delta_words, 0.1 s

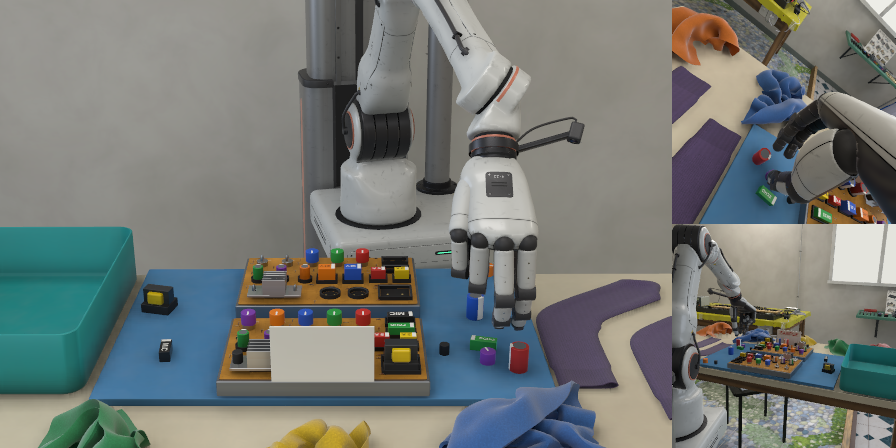R 220 588 1173, 0 100 1, -7 1 -100, 30, tips 21 41 177, 34 92 178, 9 92 178, -14 57 94, -30 55 84. Base. Camera 684, 0 37 93, 100 1 0

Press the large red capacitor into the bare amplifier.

R right 14 down 15 near 18 tipnear 1 cw 1 close 1t500500500i500500500m500500500r500500499l500500500 B500500500
